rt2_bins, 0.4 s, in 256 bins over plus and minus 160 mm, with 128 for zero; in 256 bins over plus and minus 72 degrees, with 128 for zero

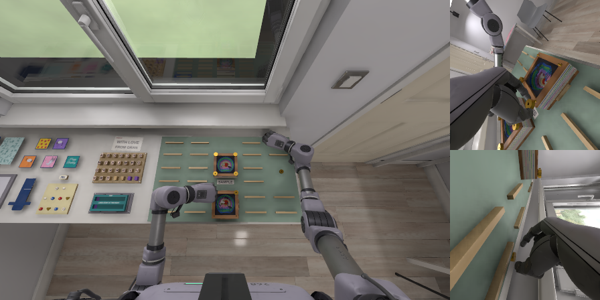R 602 -251 37, 78 6 -62, 4 99 15, 19, tips 15 23 124, 23 70 126, 5 44 74, -11 40 66, -27 38 59. L 289 64 93, 34 -15 -93, 18 98 -9, 7, tips 14 -30 124, 22 -60 126, 5 -44 67, -12 -42 59, -27 -39 54. Base. Head 0 69. Camera 216 0 814, 36 0 -93, 0 -100 0

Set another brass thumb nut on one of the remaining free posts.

0 136 129 122 128 128 128 203 128 128 128 128 128 128 128 128 128 128 128 128 128 128 128 128 120 126 125 134 128 255 128 129 128 128 127 128 128 128 129 128 129 129 128 128 129 128 128 128 128 128
